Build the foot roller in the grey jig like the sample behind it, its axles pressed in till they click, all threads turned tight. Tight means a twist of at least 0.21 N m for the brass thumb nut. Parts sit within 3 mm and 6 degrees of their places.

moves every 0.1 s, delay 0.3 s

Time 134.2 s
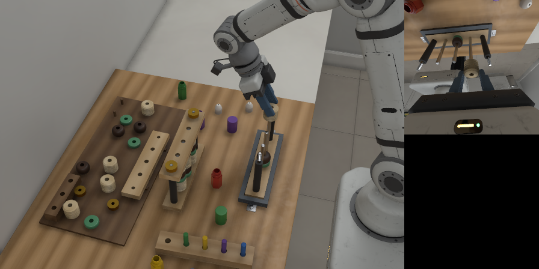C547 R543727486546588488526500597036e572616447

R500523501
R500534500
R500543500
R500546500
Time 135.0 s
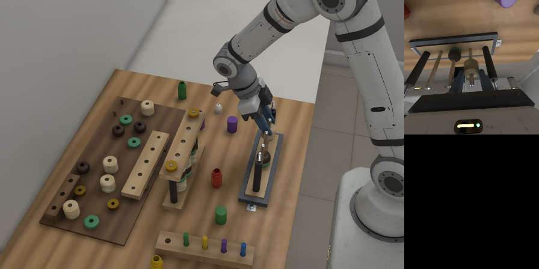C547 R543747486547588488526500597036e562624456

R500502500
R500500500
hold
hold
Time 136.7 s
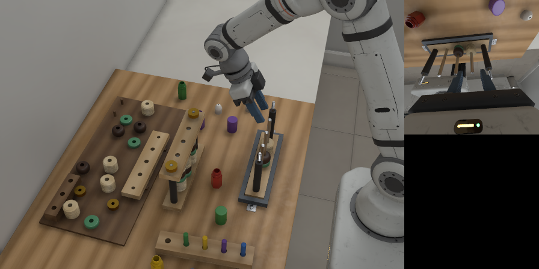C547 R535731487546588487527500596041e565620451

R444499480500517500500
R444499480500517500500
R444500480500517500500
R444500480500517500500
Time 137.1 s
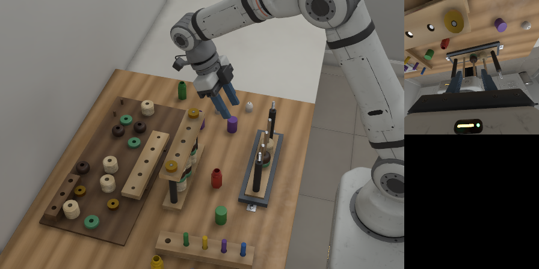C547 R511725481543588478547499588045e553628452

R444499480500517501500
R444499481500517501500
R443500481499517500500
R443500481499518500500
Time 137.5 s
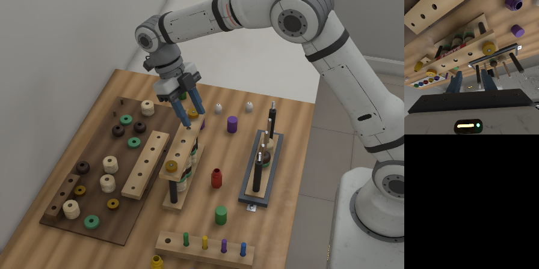C547 R491725473537588470564499577045e544634452

R443501481500518500500
R444502481500518501500
R446507481500517501500
R453518484500514500500
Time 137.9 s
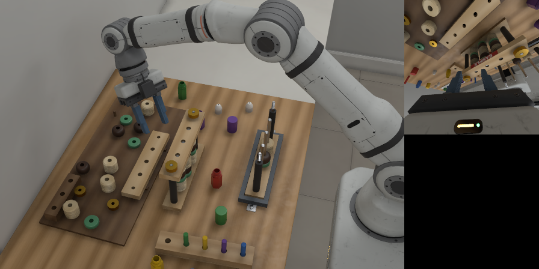C547 R467724465529588461581500559045e532646452

R463530488500511500500
R475543492
R485551496
R491552497
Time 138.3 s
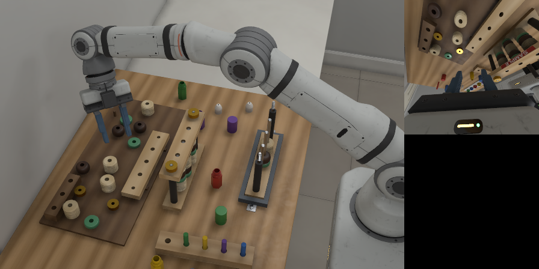C547 R446727458519588456592499539045e521662451

R494546498
R496533499
R498520500
R499509500
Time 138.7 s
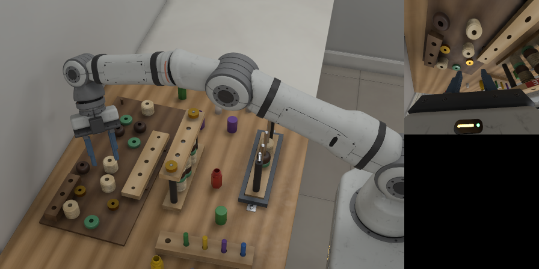C547 R438746455517588455594499534045e515677452

hold
hold
R501505499
R501510499
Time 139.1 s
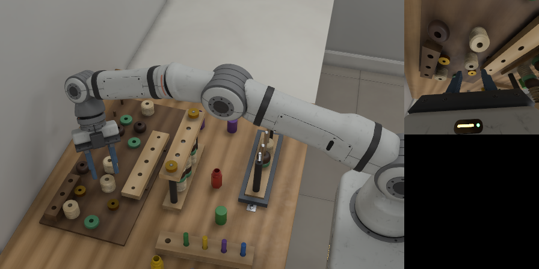C547 R437756455517588455594500534045e513683452

R501513499
R500513500
R501508500
hold
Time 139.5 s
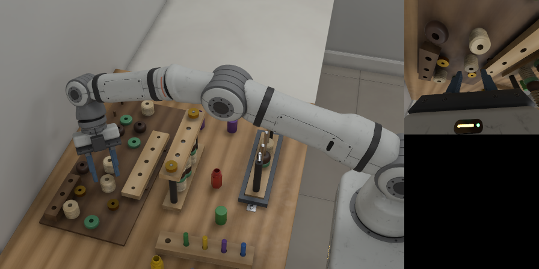C547 R437759454517588455594500534045e513684452

R500499500
R500500500500501500460
R500500500500501500460
R500499500500500500460
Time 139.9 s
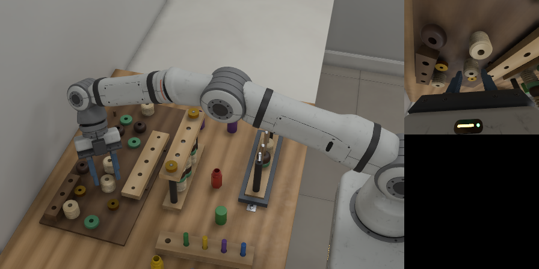C547 R437762454516588455594500534045e512685452

R500499500500500500462
hold
hold
hold
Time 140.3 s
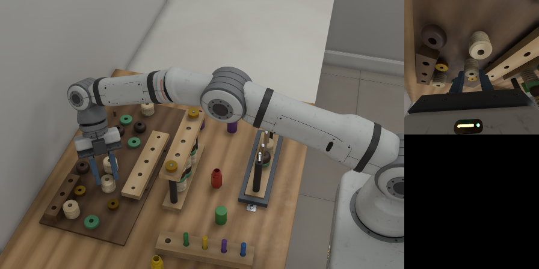C547 R437762454516588455594500534035e512685452

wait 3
R501494500
R501486500500499500500
R502473500500498500500
R503463500500497500500
R508453500500496500500
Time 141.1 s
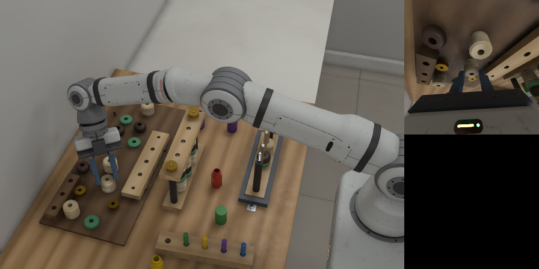C547 R437761454516588455594500534034e513684452

R514449501500496500500
R522449502500495500500
R529454503500494500500
R535462503500489500500
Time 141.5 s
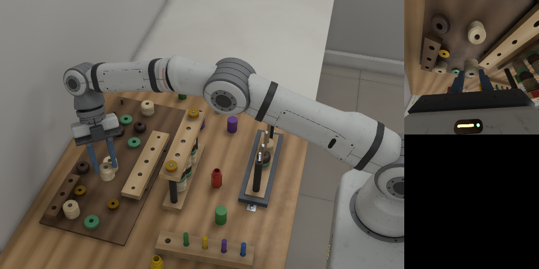C547 R438747454518588456593500537034e515677451

R540469503500484500500
R545477504500481499500
R551483505500481499500
R555489506500482499500
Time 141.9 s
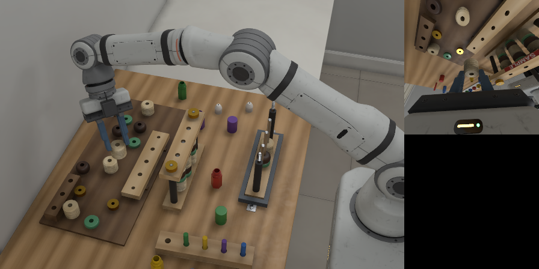C547 R450728456522588458589500546034e523658450

R557493506500482500500
R557497506500483500500
R558500506500483499500
R558501507500484499500
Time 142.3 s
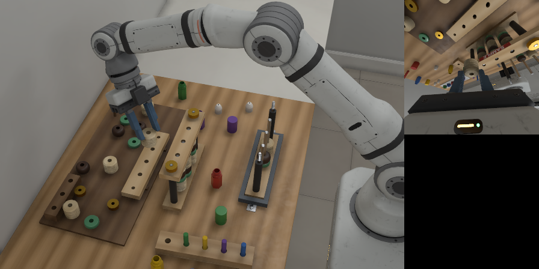C547 R470720458532588465574500568034e535641447

R557501507500484500500
R557500507500484500500
R557501506500483500500
R556504505500484500500
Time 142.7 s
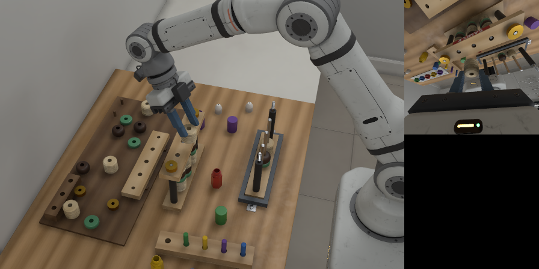C547 R494720460540588473555500583034e548628444

R555507505501485499500
R549512503501490499500
R541514501
R528513500
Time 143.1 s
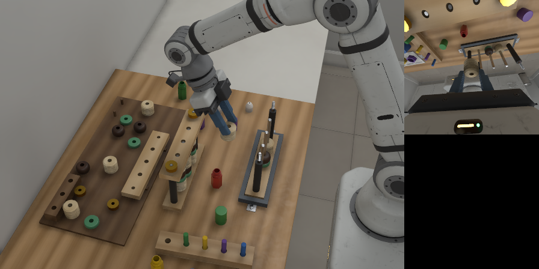C547 R518720463544588483535501594034e563618440

R516509499
R507504499
R502501500
hold
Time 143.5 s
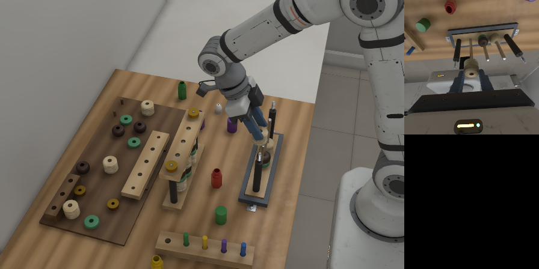C547 R535726463546588487526500596034e571614438

hold
hold
hold
R500504500
R499509500
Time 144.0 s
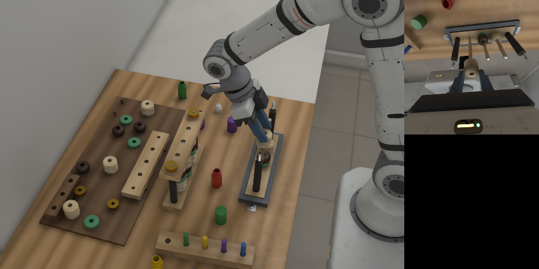C547 R537727463547588488526500596034e572614438

R499516500
R500523500
R501535500
R500544500
R500546500
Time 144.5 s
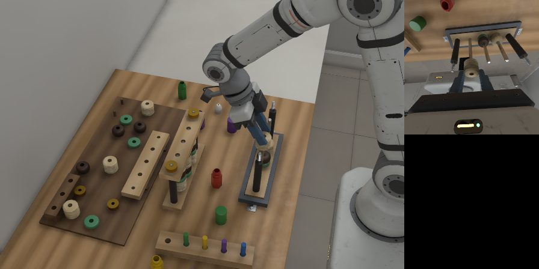C547 R536730463547588488526500596034e570615439

R500542500
R500530500
R500518500500500501510
R500508500500500501506
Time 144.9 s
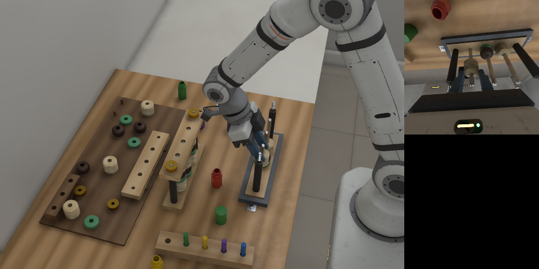C547 R536747463547587487526500596034e559622444

hold
hold
hold
hold
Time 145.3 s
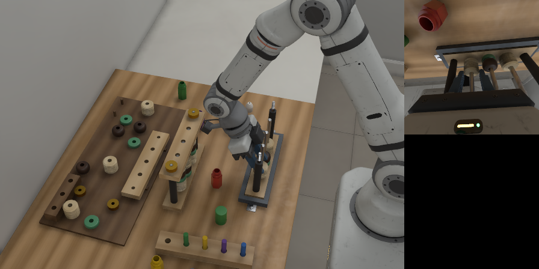C547 R537757463546588487526500596040e553626448

R500494500
R500486500
R499474500
R496463501
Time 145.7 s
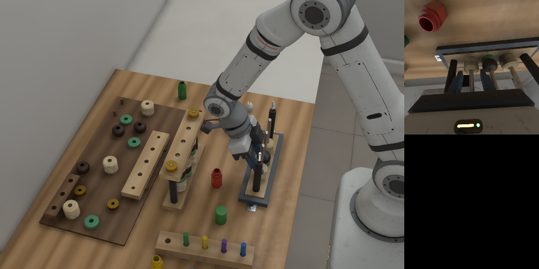C547 R536756463546588487526500596040e553626448

R490453503
R485451505
R478458507
R473469510500498499505
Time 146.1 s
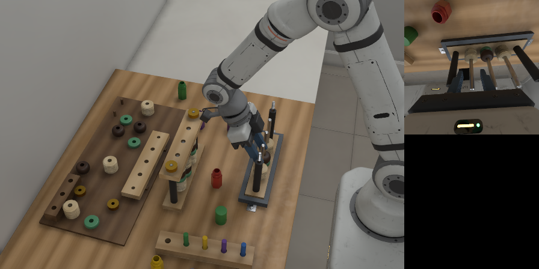C547 R535744464546588487526500596040e559621444

R471480513500492499500
R473489515499485500500
R474496517500481500500
R473499519500481500500
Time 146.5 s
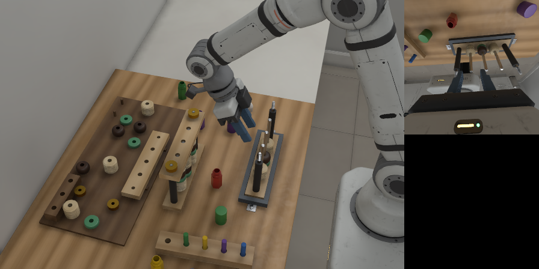C547 R526728467547588489524500597040e564618441

R472500519500481500500
R472500519500481500500
R472499519500481500500
R472500519500481501500
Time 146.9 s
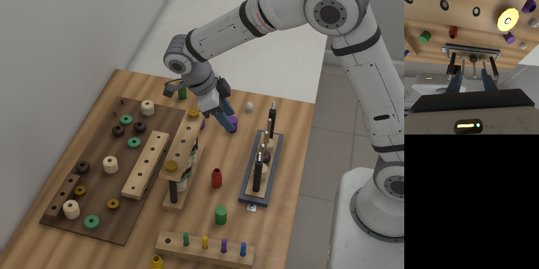C547 R514726474548588501498500600045e558622442

R472500519500481501500
R472499519500481501500
R471499519500481500500
R471500519501480500500
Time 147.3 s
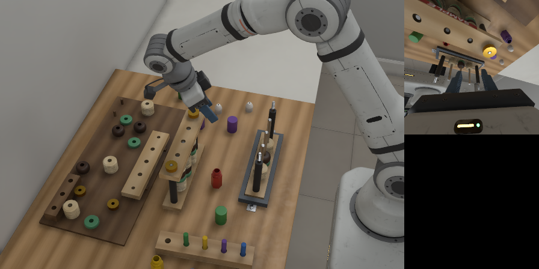C547 R502726482546588513471500596045e550626443

R471500519501480500500
R471499519500481501500
R470499519500481501500
R470500518500481501500
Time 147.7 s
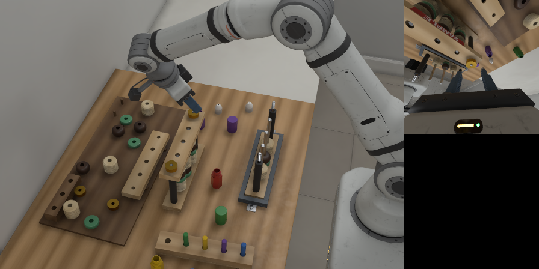C547 R490726490541587526445500584045e544631444

R470500518500481500500
R471500518500481500500
R470499518500481501500
R470499518500481501500
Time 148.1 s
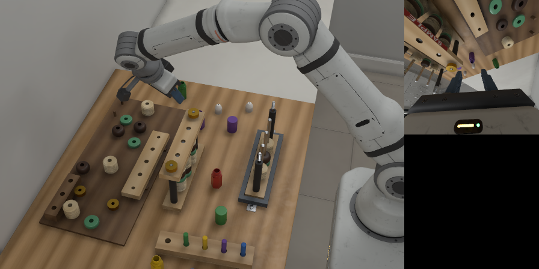C547 R478725498532588536425500566045e539636446

R470499518501481501500
R470500518501480501500
R471501516500480500500
R473503516500481500500
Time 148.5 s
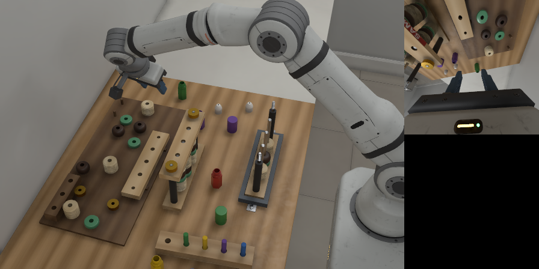C547 R463725506519588544408500540045e534642448

R476507514500481501500
R478510513500482501500
R480517511500487501500
R481526510500494500500
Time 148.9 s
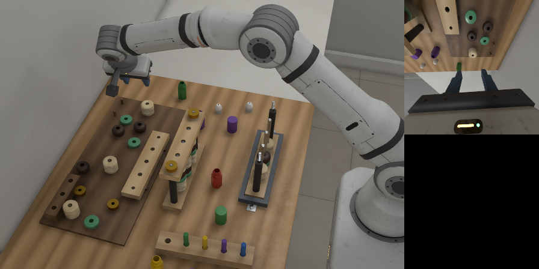C547 R453726512508588547401501516045e531646450

R485538508500498500500
R490547506
R494549504
R496544503
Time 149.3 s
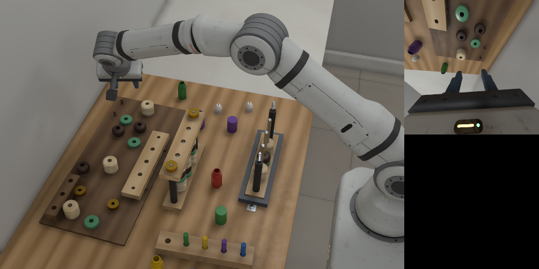C547 R445735517501588548400501500045e527653453

R497531502
R499519501
R500508500
hold
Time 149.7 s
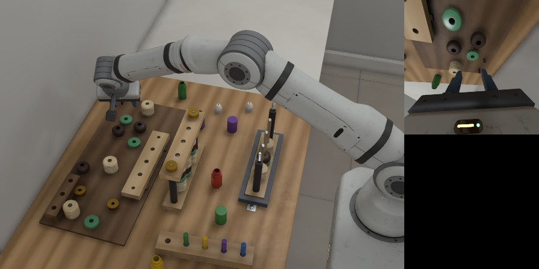C547 R442754518501588548400501500045e521665456

hold
R499503500
R498509501
R498518501
R498523501
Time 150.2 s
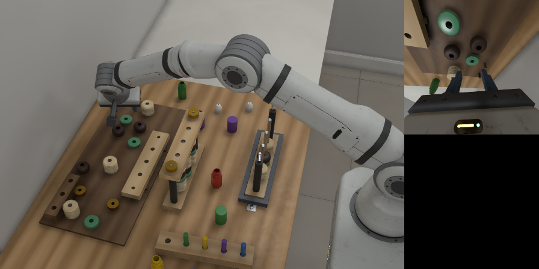C547 R442757518500588548400500500045e520668457

R499520501
R500513500
R500505500
hold
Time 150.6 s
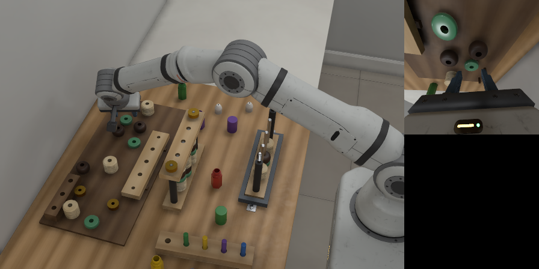C547 R441764519500588548400500500045e518673457

hold
R501500500500500500460
R501500500500500500460
R500500500500500500460
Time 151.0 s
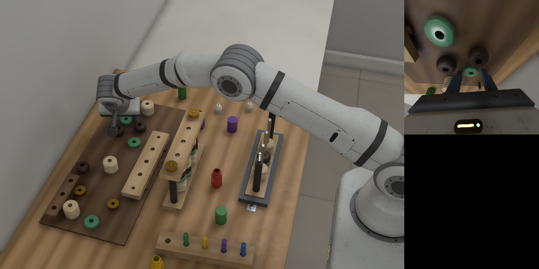C547 R441767519500588548400500500045e518675458

R500500500500500500463
hold
hold
hold
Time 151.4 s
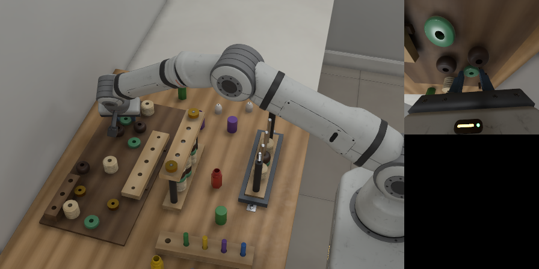C547 R441768519500588548400500500036e518675458

hold
R500494500
R500487500
R502473499500503500500
R505462499500506500500
R510453497500509500500
R515451496500510500500
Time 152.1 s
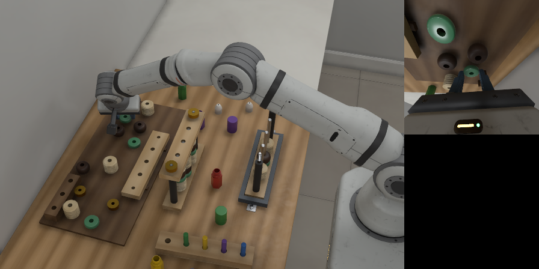C547 R441764519501588548400500500035e518674458

R519457494500511500500
R522466493500512500500
R523475493500514499500
R524480493500517499500
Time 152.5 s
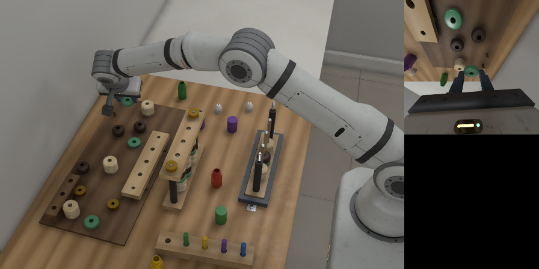C547 R446745518506588547401500513035e522663456

R525484493500519499500
R527485492500519500500
R529487491500519500500
R532489490500519499500
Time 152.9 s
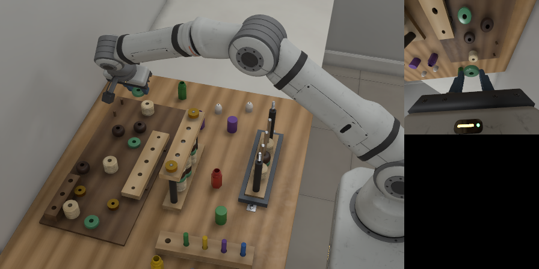C547 R455735515517588545406500534035e527654454

R534492490500519499500
R535493489500518500500
R537494488500518500500
R537495488500519499500
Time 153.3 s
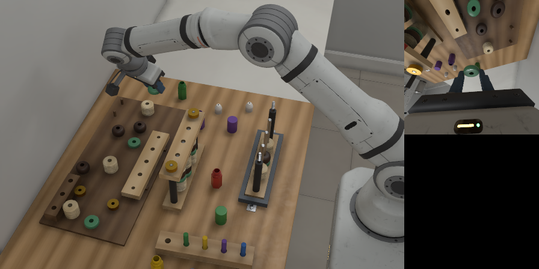C547 R468730511528588539419500559035e531648453

R537496487500519499500
R537495487499519500500
R538494487500519500500
R538495487500519500500
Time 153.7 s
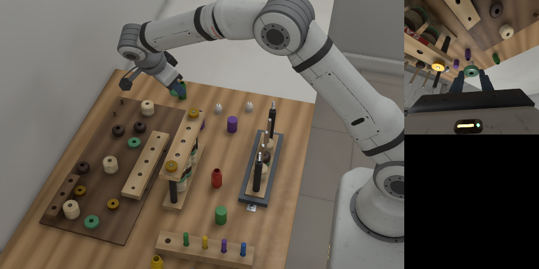C547 R483728506537588530438500578035e538640452

R536496487500519499500
R536495487499519499500
R537495487499519500500
R537495487500519500500
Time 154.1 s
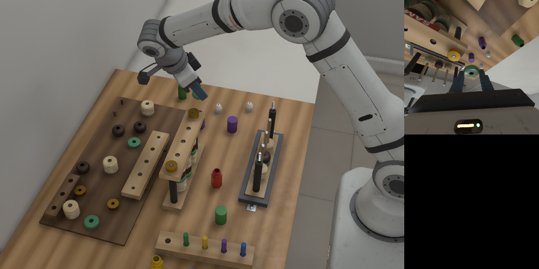C547 R499726501544588519461499592035e546633451

R536495487500519499500
R535496487500518499500
R535497488500518500500
R534499488500519500500
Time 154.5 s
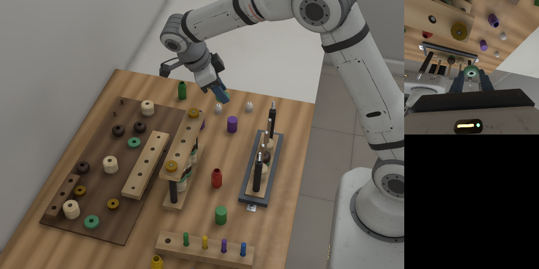C547 R514724495547588506488500599035e554626450

R532502488499518500500
R530507489500515499500
R529514490500509499500
R528519491500504500500
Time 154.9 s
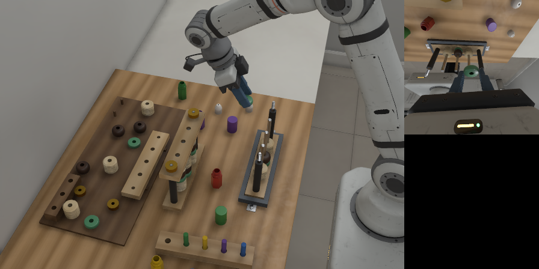C547 R529724490547588493515500599035e563621449

R521517494
R513512497
R505506499
hold
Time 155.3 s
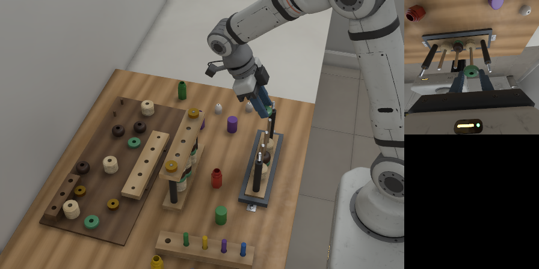C547 R541730486546588487526500596035e569618449

hold
hold
R500503500
R501508500
R501513500
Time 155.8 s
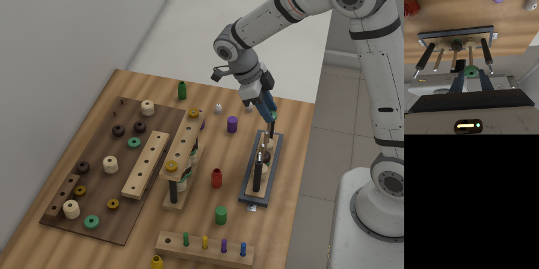C547 R543732486546588488526500597035e569618450

R501517500
R500526500
R500534499
R500536500
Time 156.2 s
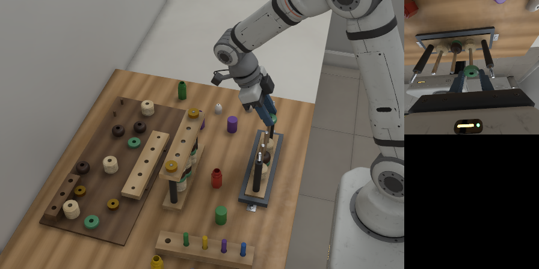C547 R543736486546588488526500597035e568619451

R500533500
R500524500
R500515500500500500510
R500507500500500500505
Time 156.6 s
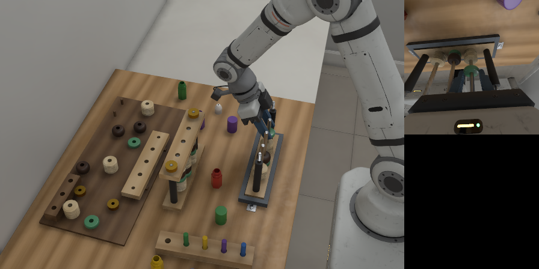C547 R543750486547588487526500597035e561624456

hold
hold
hold
hold
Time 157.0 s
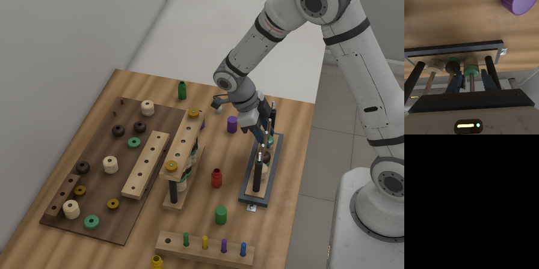C547 R543756486547588487526500597045e557628459

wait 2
R500494500
R500486500
R499474500
R497464500
